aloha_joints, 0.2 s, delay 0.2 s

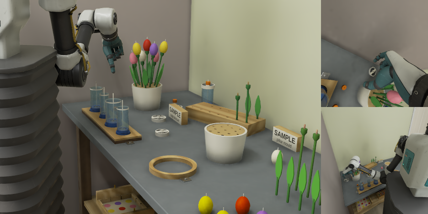R joints 19 -1 103 -4 -86 -20, 518 -247 151, 1 -25 -97, 97 24 -5, 47, tips 22 2 124, 21 91 125, 6 37 68, -10 34 64, -20 35 58. Torso joints 443. Base. Camera -1243 -568 523, 96 7 -29, 8 -100 1
[0.335, -0.022, 1.795, -0.071, -1.497, -0.353, 0.49, 0.022, 0.002, 0.124, 0.021, 0.091, 0.125, 0.006, 0.037, 0.068, -0.010, 0.034, 0.064, -0.020, 0.035, 0.058, 0.443, 0.000, 0.000, 0.000]

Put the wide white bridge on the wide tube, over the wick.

[0.409, -0.064, 1.546, -0.387, -1.319, -0.199, 0.49, 0.022, 0.002, 0.124, 0.021, 0.090, 0.125, 0.006, 0.037, 0.069, -0.010, 0.034, 0.064, -0.020, 0.035, 0.058, 0.443, 0.000, 0.000, 0.000]
